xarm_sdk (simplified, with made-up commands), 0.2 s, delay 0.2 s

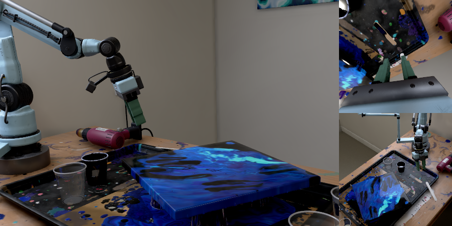R 354 -53 136, 29 9 -95, -26 96 1, 33. Camera 395 -1070 346, 5 98 -19, 100 -6 -5
arm.set_servo_cartesian([353.8, -52.9, 135.6, 179.5, 17.7, -164.8])
arm.set_gripper_position(295)

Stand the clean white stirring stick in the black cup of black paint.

arm.set_servo_cartesian([388.5, -19.6, 79.5, 180.2, 22.5, -160.5])
